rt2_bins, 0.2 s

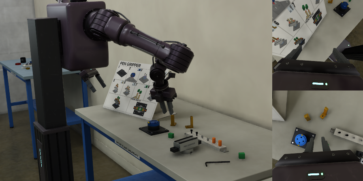R 410 -101 109, 32 14 -94, 41 -91 0, 26. L 278 393 156, 37 -45 -82, -77 -64 1, 110. Base. Camera -551 -1636 621, 45 86 -22, 88 -47 -5

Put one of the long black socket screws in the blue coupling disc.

0 145 104 131 120 147 127 194 128 128 128 128 128 128 0 128 128 128
